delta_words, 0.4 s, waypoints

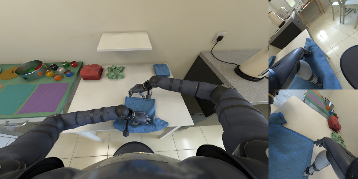R 22 597 375, 0 100 0, -96 0 27, 96, tips 15 -12 123, 21 104 125, 4 106 126, -12 107 121, -27 103 103. L 42 636 182, 1 100 0, -100 1 -7, 96, tips 15 12 123, 21 -105 124, 4 -106 125, -13 -107 121, -27 -101 104. Base. Camera 651, 0 80 60, 100 0 0

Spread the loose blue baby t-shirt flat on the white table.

R left 1 down 1 near 3 tipaway 0t500500500i500502499m500500500r500500500l500502499 L left 1 down 3 near 6 tipleft 1t500499500i500499500m500503501r500500500l499497498 B500500500
